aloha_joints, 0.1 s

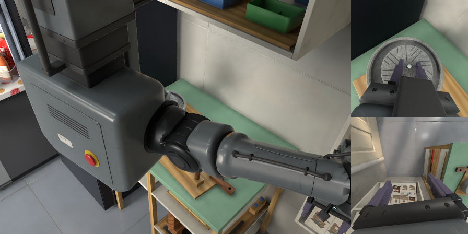R joints 12 110 -43 113 -55 7 106, 283 -565 288, 0 0 -100, 0 100 0, 94. L joints 19 26 -45 84 28 -64 48, 603 283 138, 62 36 -70, 51 -86 0, 32. Torso joints 689. Base. Camera -355 -482 1125, 60 43 -67, 59 -81 1
[0.340, 0.449, -0.782, 1.460, 0.496, -1.119, 0.842, 0.34, 0.203, 1.923, -0.742, 1.979, -0.962, 0.123, 1.850, 1.00, 0.689, 0.000, 0.000, 0.000]

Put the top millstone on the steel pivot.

[0.341, 0.455, -0.779, 1.477, 0.498, -1.133, 0.836, 0.34, 0.202, 1.912, -0.733, 1.978, -0.962, 0.129, 1.832, 1.00, 0.689, 0.000, 0.000, 0.000]
